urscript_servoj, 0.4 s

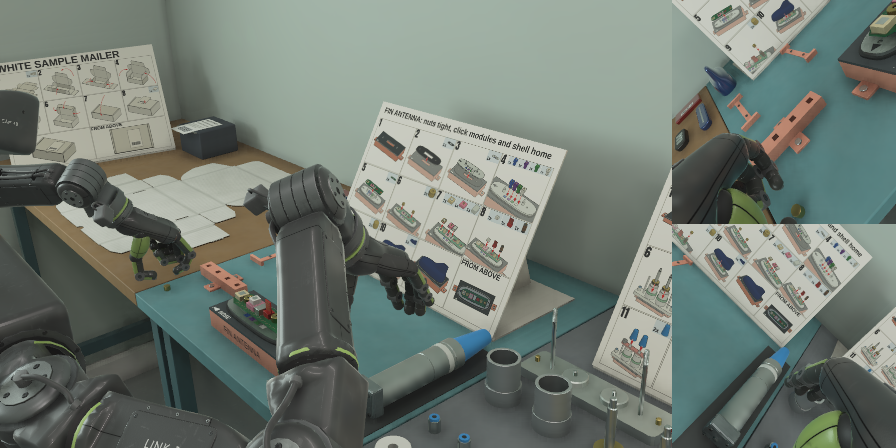R joints 109 72 -72 121 -90 88 -139, 408 -273 153, 1 1 -100, 98 18 1, 96, tips 15 -12 123, 21 106 124, 4 106 125, -13 107 122, -28 104 102. L joints 121 85 -109 139 75 -67 45, 368 264 23, 1 -1 -100, -97 25 -1, 14, tips 17 -26 106, 18 -68 108, 6 -43 74, -9 -40 66, -21 -39 59. Torso joints 229. Base. Camera -93 -928 641, 53 75 -40, 80 -59 -6
servoj([1.8978, 1.2516, -1.2646, 2.1158, -1.5768, 1.5401, -2.4323]) # right
rq_move(0) # right
set_thumb([0.015, -0.012, 0.123]) # right
set_index([0.021, 0.106, 0.124]) # right
set_middle([0.004, 0.106, 0.125]) # right
set_ring([-0.013, 0.107, 0.122]) # right
set_little([-0.028, 0.104, 0.102]) # right
servoj([2.1041, 1.4760, -1.9015, 2.4338, 1.3162, -1.1662, 0.7803]) # left
rq_move(217) # left
set_thumb([0.017, -0.026, 0.106]) # left
set_index([0.018, -0.068, 0.108]) # left
set_middle([0.006, -0.043, 0.074]) # left
set_ring([-0.009, -0.040, 0.066]) # left
set_little([-0.021, -0.039, 0.059]) # left
set_torso([0.229])
set_base([0.000, 0.000, 0.0000])

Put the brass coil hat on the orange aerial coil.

servoj([2.0738, 1.4845, -1.9172, 2.4404, 1.2762, -1.1462, 0.7806]) # left
rq_move(216) # left
set_thumb([0.017, -0.026, 0.107]) # left
set_middle([0.006, -0.043, 0.073]) # left
set_base([0.000, 0.000, -0.0001])
